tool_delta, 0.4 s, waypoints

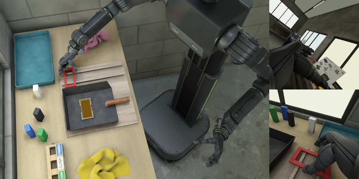R -321 1273 840, 12 86 -50, -97 1 -23, 45, tips 12 0 104, 12 79 105, 5 37 62, -9 34 55, -18 33 50. L 293 1102 362, -94 -1 -34, -33 26 91, 81, tips 13 10 103, 18 -89 104, 3 -89 105, -11 -90 102, -24 -88 86. Base. Camera 1344, 2 86 51, 100 -2 0

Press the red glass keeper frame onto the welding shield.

R488502511500499500499t500500500i500500500m500500500r500500499l500500500 L500500500500500500500 B500500500
